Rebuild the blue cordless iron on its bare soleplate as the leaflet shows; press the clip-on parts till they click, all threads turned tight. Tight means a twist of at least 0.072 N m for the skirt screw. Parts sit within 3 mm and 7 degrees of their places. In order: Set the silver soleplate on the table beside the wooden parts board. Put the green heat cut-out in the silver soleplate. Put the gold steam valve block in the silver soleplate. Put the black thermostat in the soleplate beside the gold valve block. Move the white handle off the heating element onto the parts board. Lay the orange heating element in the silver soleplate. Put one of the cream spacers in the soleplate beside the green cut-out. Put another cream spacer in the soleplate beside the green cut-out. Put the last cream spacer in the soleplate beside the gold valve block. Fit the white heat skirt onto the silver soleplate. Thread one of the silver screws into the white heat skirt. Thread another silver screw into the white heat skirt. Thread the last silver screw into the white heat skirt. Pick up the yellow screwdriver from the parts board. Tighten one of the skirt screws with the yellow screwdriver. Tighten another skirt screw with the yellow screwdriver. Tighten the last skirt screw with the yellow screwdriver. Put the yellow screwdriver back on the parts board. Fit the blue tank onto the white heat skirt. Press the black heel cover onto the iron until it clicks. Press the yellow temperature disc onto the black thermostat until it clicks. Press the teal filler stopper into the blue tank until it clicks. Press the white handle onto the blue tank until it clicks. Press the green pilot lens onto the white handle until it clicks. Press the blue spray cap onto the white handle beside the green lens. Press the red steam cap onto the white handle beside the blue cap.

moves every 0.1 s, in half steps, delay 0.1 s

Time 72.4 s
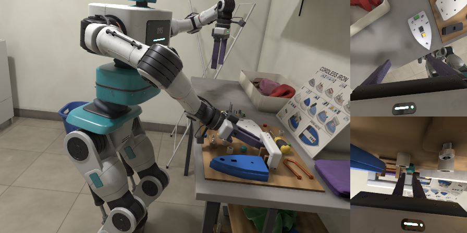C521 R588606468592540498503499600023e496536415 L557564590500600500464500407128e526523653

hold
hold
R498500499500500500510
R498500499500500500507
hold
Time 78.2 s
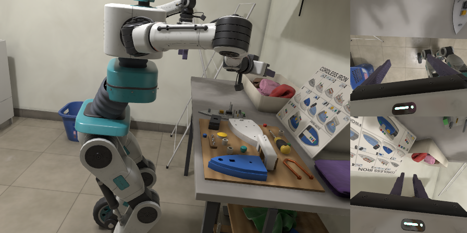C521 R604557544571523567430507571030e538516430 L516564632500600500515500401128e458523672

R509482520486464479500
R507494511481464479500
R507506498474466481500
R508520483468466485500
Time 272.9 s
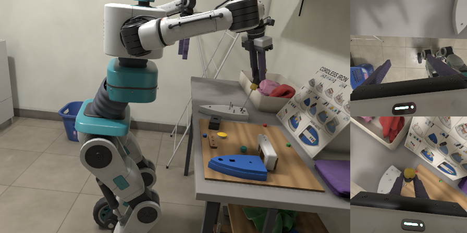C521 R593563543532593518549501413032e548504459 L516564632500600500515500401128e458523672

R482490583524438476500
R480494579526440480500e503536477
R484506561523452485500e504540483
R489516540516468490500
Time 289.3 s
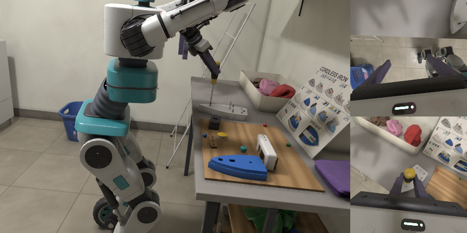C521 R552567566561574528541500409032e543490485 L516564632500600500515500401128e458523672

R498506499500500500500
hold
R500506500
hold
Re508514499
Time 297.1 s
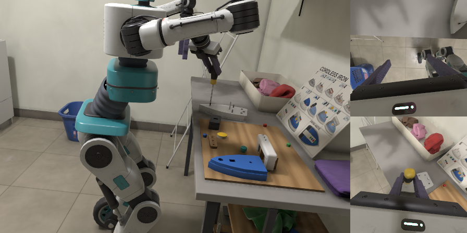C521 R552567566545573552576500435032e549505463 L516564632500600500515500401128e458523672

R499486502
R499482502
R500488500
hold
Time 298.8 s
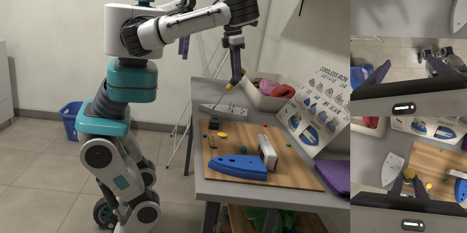C521 R569565534525597503507501400032e546500456 L516564632500600500515500401128e458523672

R539530429508558535500e499532463
R541532430512560533500e494532457
R542536431515560530500
R543540434519558528500
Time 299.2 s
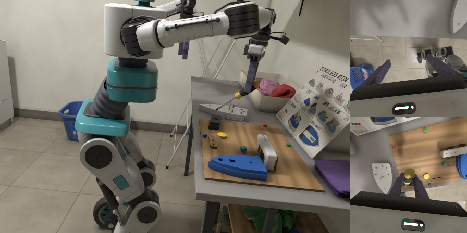C521 R578571518498600502462501407032e546508448 L516564632500600500515500401128e458523672

R544542435523558526500
R546542437527558524500
R549542439529558521500
R552544439532560518500
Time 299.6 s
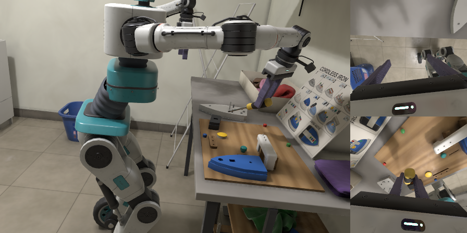C521 R588580503481595523425501434032e543518437 L516564632500600500515500401128e458523672

R555546439534560515500
R556544440535558510500
R555544441532554508500
R542542454523542503500
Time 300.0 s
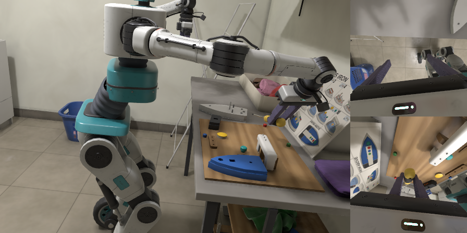C521 R601591488489581558402501479032e537530427 L516564632500600500515500401128e458523672

R527538470514526501500
R513524487507512501500
hold
hold
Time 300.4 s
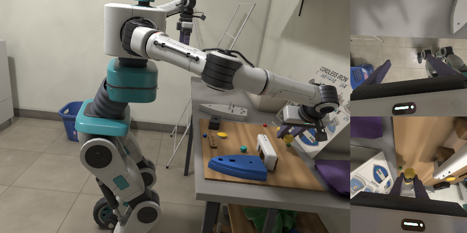C521 R607599481501573569400500501032e534536424 L516564632500600500515500401128e458523672

hold
R498498499500500500500
hold
R500510500
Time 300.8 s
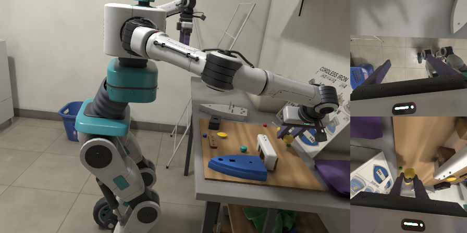C521 R607599481501573569400500502032e533536424 L516564632500600500515500401128e458523672

R499528502
R499538502e505508507
R500534500
R501526498
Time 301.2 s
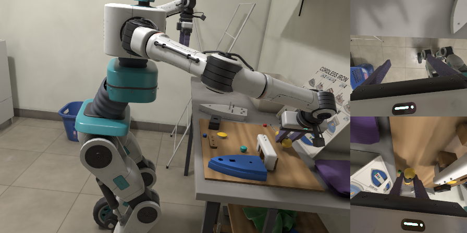C521 R607604481501572569400500502032e534538425 L516564632500600500515500401128e458523672

R498524499
R500516500
hold
R500500500
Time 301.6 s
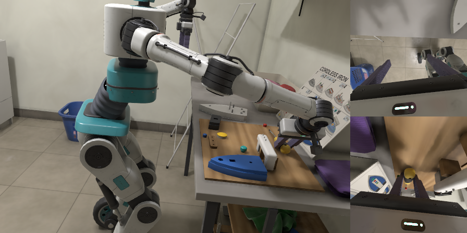C521 R607609481501573569400500502032e535540426 L516564632500600500515500401128e458523672

hold
hold
R500500500500500500510
hold
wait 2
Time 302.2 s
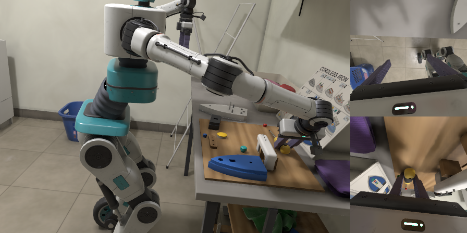C521 R607610481501573569400500502040e535540426 L516564632500600500515500401128e458523672

hold
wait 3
R500472500
R500440500
R500414500
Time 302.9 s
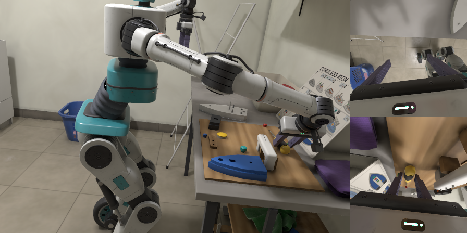C521 R607607481501573569400500502042e534539426 L516564632500600500515500401128e458523672

R496408499497496500500
R483430489488476498500
R469462481481454498500
R465486477477442497500
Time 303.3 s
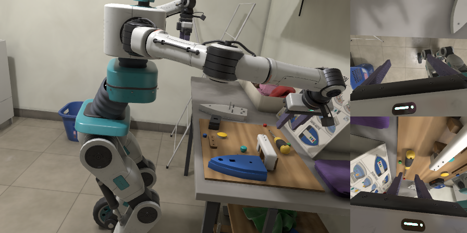C521 R605589479494577564401501490042e534531424 L516564632500600500515500401128e458523672

R463498473475436493500
R463502470475436490500
R465504470474436487500
R468504469477436484500e502472504
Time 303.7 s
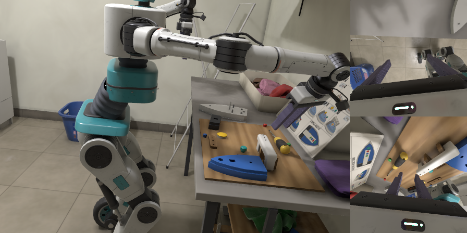C521 R597588473475588541416501446042e540527431 L516564632500600500515500401128e458523672

R470504471481438482500
R473502470484438479500
R474502471485438477500
R476502473488438477500
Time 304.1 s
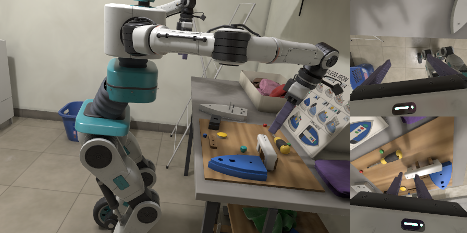C521 R591589466476596515451501413042e538522429 L516564632500600500515500401128e458523672

R477504474492438475500
R478504477494438475500
R478504480499442476500
R484508485499454482500
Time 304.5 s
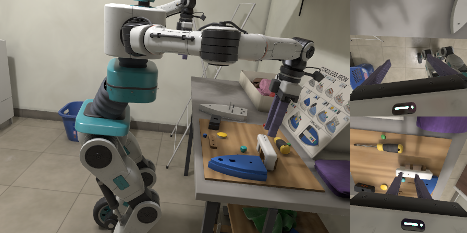C521 R585590461491600500497500400042e530521420 L516564632500600500515500401128e458523672

R490514490500468487500
R495512496501484493500
hold
hold
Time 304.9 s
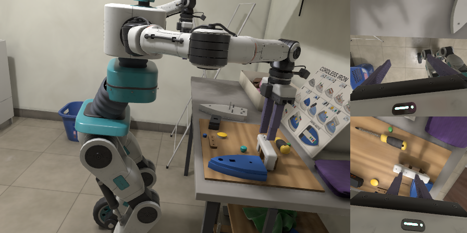C521 R584592459501600500517500401042e523522414 L516564632500600500515500401128e458523672

B500500498
B500500489
R498500499 B500500472
R498500496 L501500498 B500500456
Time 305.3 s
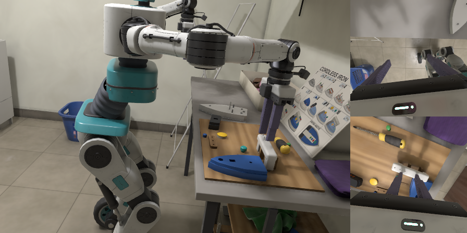C521 R582592456500600500515500401042e522522413 L518564631500600500512500401128e460523672

B500500449
L501500498 B500500453
B500500466
B500500485
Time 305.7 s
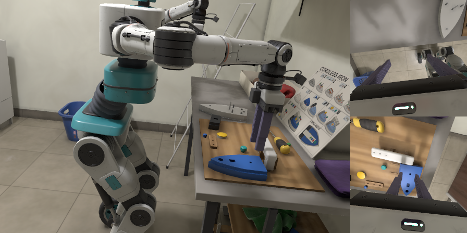C521 R569592438500600500500500400042e504522405 L532564620500600500498500400128e479523670

R502500504 L497500503
hold
hold
hold
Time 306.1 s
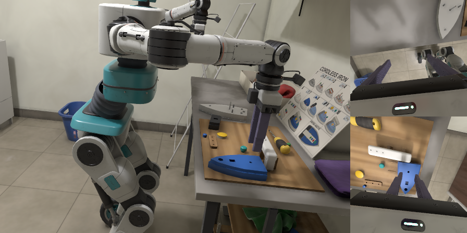C521 R568592437500600500499500400042e501522404 L532564620500600500497500400128e483523670

R500500500500500500540
R500500500500500500540
R500500500500500500540
R500500500500500500540
R500500500500500500540
R500500500500500500540
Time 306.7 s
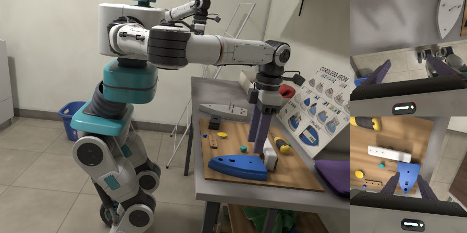C521 R568592437500600500499500400072e501522404 L532564620500600500497500400128e483523670

R500500500500500500531
hold
hold
hold
hold
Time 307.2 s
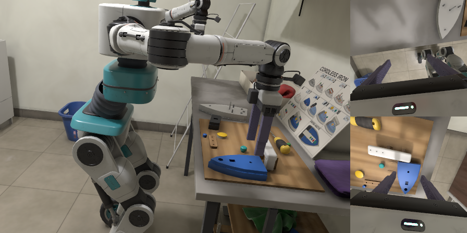C521 R568592437500600500499500400097e501522404 L532564620500600500497500400128e483523669

hold
R500504500
R502530501
R502558501
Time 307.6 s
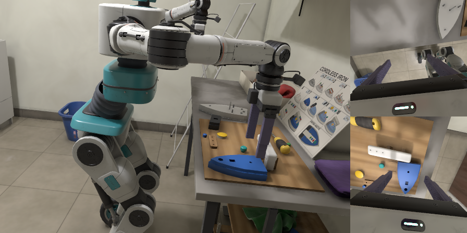C521 R568592437500600500499500400113e501522404 L532564620500600500497500400128e483523669

R503570500
R501566498
R500552500
R500534500
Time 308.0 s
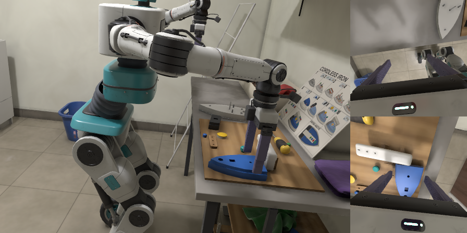C521 R569604437500600500499500400113e502527404 L532564620500600500497500400128e483523669

R500516500
hold
hold
hold
hold
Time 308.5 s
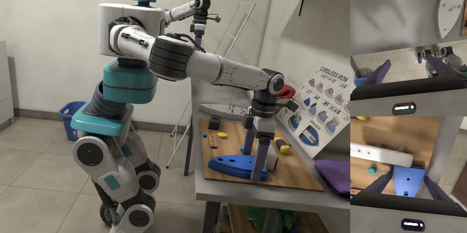C521 R568610437500600500499500400113e502528404 L532564620500600500497500400128e483523670

R502498501
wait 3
R500500500500498500460
R500500500500498500460
R500500500500500500460
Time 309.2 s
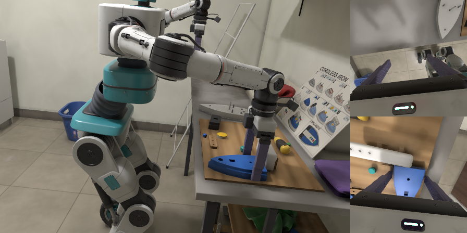C521 R569610437500600500500500400113e503528404 L532564620500600500497500400128e483523669

hold
R500500500500500500460
R500500500500500500490
R500500500500500500490
R500500500500500500490
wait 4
R494472501
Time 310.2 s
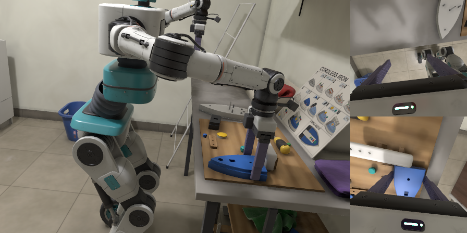C521 R569610437500600500500500400100e503528405 L532564620500600500497500400128e483523669

R486442502
R482418503
R480410509502502501500
R484420536500506503500e505472504
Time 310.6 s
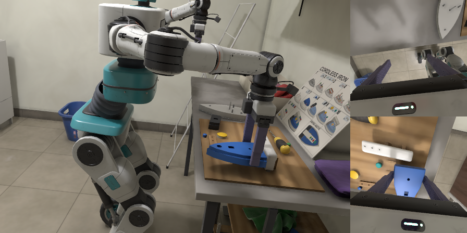C521 R566596438501600500499500400100e499525403 L532564620500600500497500400128e483523669

R490442566499510502500e524472514
R498470588499512502500e546482526
R503492598502514501500e553490533
R504500603502516501500e557490538
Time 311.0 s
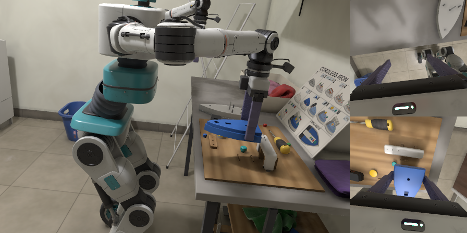C521 R564586453500600499491499400100e504520406 L532564620500600500497500400128e483523669

R504500603500516500500e559488545
R507498603501514498500e558490549
R505500602503514500500e555492552
R505500602502516501500e556490561
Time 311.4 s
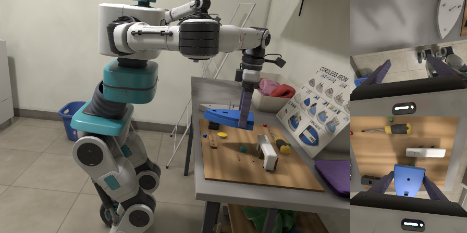C521 R565586476500600499480499402100e517518416 L532564620500600500497500400128e483523669

R505500602500516500500
R505500602501514498500
R505498602501514498500
R507500600501514498500
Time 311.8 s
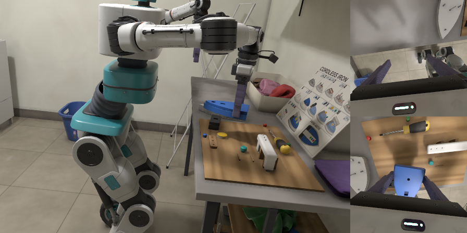C521 R566586498500600499468499405100e530516431 L532564620500600500497500400128e483523669

R506504595503514500500
R504518568503510500500
R501530537500506500500
R502524514
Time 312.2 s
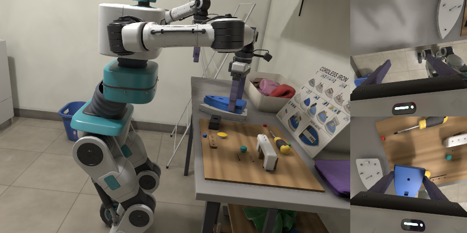C521 R568589516500600500459500409100e538517446 L532564620500600500497500400128e483523669

hold
hold
hold
hold
B500500501
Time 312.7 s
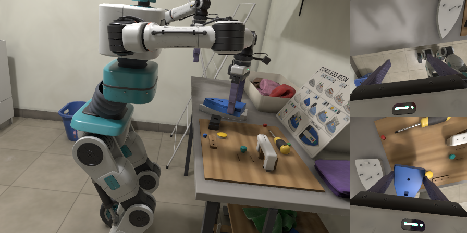C521 R568591517500600499459500409100e538518448 L532564620500600500497500400128e483523669

B500500511
B500500529
R497500503 L499500502 B500500544
L497500503 B500500550
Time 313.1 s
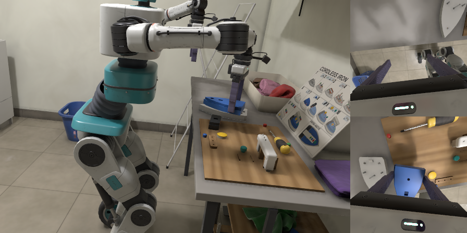C521 R568591523500600500464500407100e542518451 L527564624500600500503500400128e477523670

B500500546
R500498500 B500500532
L501500498 B500500513
R501500498
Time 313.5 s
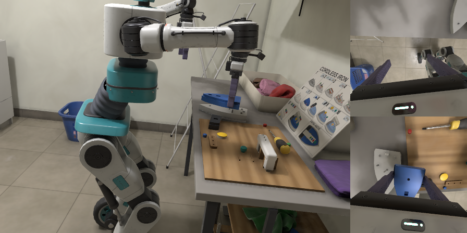C521 R568591537500600499476499403100e552518464 L516564632500600500515500401128e458523672

R503500497503500500500
hold
L500500500
hold
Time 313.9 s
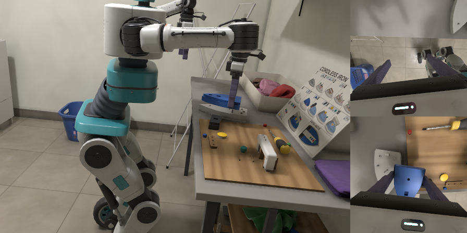C521 R569591537500600500475500403100e552518463 L516564632500600500514500401128e458523672

hold
R504498524
R510498549
R513500564
R514500568
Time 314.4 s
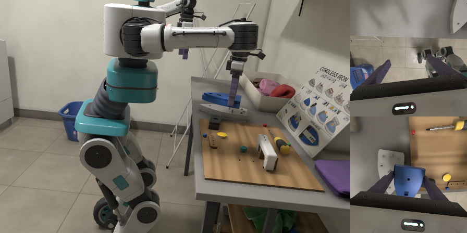C521 R570591542500600500475500403100e553519469 L516564632500600500514500401128e459523672

R514500568
R513500564
R509508546
R506518525
